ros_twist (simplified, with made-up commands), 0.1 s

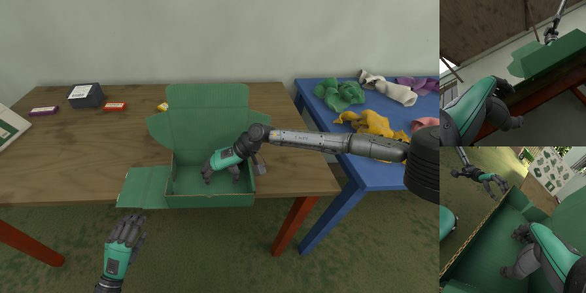R 504 -24 797, 1 1 -100, 4 100 1, 70, tips 15 4 124, 21 90 125, 4 90 125, -12 90 121, -28 92 108. L 387 222 730, 92 -28 -27, -26 8 -96, 55, tips 15 -12 124, 21 -82 125, 4 -82 125, -13 -83 122, -27 -84 109. Base. Head -2 40. Camera 121 -3 1336, 71 -3 -71, -3 -100 0

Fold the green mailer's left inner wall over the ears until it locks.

right_twist: {linear: {x: 0.000, y: 0.000, z: 0.000}, angular: {x: 0.00, y: 0.00, z: 0.00}}
right_gripper: {position: 0.055}
right_thumb: {thumb_x: 0.000, thumb_y: 0.000, thumb_z: 0.000}
right_index: {index_x: 0.000, index_y: 0.000, index_z: 0.000}
right_middle: {middle_x: 0.000, middle_y: 0.000, middle_z: 0.000}
right_ring: {ring_x: 0.000, ring_y: 0.000, ring_z: 0.000}
right_little: {little_x: 0.000, little_y: 0.000, little_z: 0.000}
left_twist: {linear: {x: 0.091, y: -0.006, z: 0.011}, angular: {x: -0.05, y: -0.06, z: 0.03}}
left_gripper: {position: 0.055}
left_thumb: {thumb_x: 0.000, thumb_y: 0.000, thumb_z: 0.000}
left_index: {index_x: 0.000, index_y: 0.000, index_z: 0.000}
left_middle: {middle_x: 0.000, middle_y: 0.000, middle_z: 0.000}
left_ring: {ring_x: 0.000, ring_y: 0.000, ring_z: 0.000}
left_little: {little_x: 0.000, little_y: 0.000, little_z: 0.000}
cmd_vel: {linear: {x: 0.000, y: 0.000}, angular: {z: 0.00}}
head: {pan: 0.00, tilt: 0.00}
